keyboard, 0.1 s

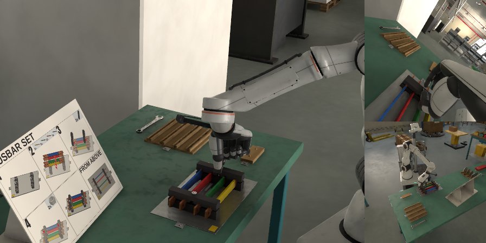R 155 854 1573, 3 100 5, 35 -5 93, 3, tips 24 49 154, 26 85 157, 9 61 104, -14 56 92, -31 56 84. Base. Camera 1772, 2 41 91, 100 -4 0

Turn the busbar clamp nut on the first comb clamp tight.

> w1 q11 x1 ring 0 1 1 little 1 -1 1
